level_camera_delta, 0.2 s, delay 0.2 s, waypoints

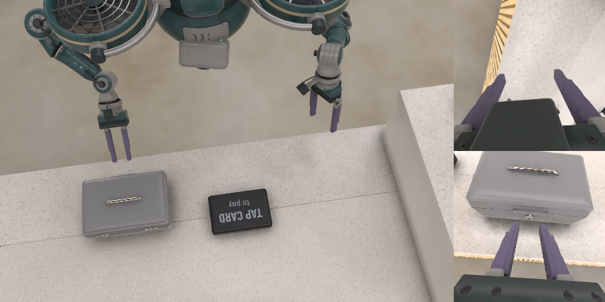R -352 1211 512, 10 68 -73, -99 0 -13, 32. L 252 1175 609, 5 94 -35, 55 -32 -77, 80. Camera 1302, -3 92 40, 100 3 0

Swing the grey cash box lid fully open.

R500500500 L589483541498477471500
